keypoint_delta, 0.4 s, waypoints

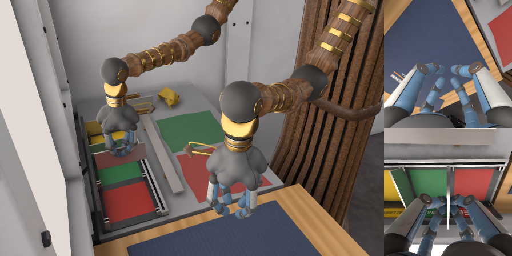R -253 655 885, -7 100 -2, -42 -5 -91, 6, tips 0 -13 177, 12 2 178, 1 13 178, -12 -2 177. L 90 586 563, 0 100 0, -48 0 88, 28, tips 0 24 179, 23 0 179, 0 -23 178, -23 0 178. Base. Camera 794, -1 54 84, 100 2 0

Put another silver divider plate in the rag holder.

R493524484498500491503501503t502517489i473489481m493474482r523513484 L500500501t500500500i499500500m500501500r500500500 B500500500
